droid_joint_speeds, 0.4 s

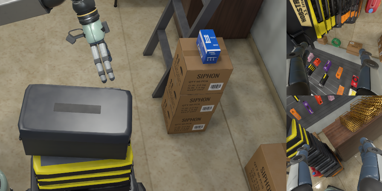R joints 13 111 30 36 -63 67, 651 -183 1252, 79 35 -51, 25 -94 -24, 126, tips 0 -75 146, 12 74 147, -12 74 147. L joints 30 118 209 22 -90 -73, 668 426 1306, 56 -10 -82, -53 73 -44, 126, tips 0 75 145, 12 -75 146, -12 -74 147. Torso joints 705. Camera 1125 -199 2200, -28 54 -79, 81 58 11

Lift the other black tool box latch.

[0.00, 0.00, 0.000, 0.00, 0.00, 0.00, 0.00, 0.000, 0.000, 0.000, 0.000, 0.000, 0.000, 0.000, 0.000, 0.000, -0.13, 0.23, -0.077, -0.05, -0.34, 0.17, 0.00, 0.000, 0.000, 0.000, 0.000, 0.003, 0.003, 0.000, 0.000, 0.000, 0.000]
